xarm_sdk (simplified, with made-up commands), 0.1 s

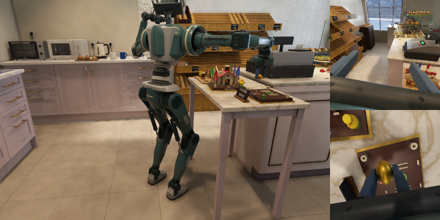R 321 -525 975, 6 9 -99, 80 -60 0, 33. L 363 352 1353, 91 -39 -12, -41 -88 -24, 110. Base. Camera -1009 -1085 1226, 64 69 -34, 73 -68 -1
right.set_servo_cartesian([321.3, -525.0, 975.2, -179.9, -6.3, 53.2])
right.set_gripper_position(253)
left.set_servo_cartesian([363.0, 351.9, 1353.5, -116.4, -74.4, -87.6])
left.set_gripper_position(850)
base.move(0.0, 0.0, 0.0)

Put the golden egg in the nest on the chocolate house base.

right.set_servo_cartesian([316.0, -568.1, 951.7, -180.1, -4.8, 57.5])
right.set_gripper_position(239)
left.set_servo_cartesian([363.1, 351.9, 1353.1, -116.4, -74.4, -87.5])
base.move(-0.1, 0.1, 0.0)
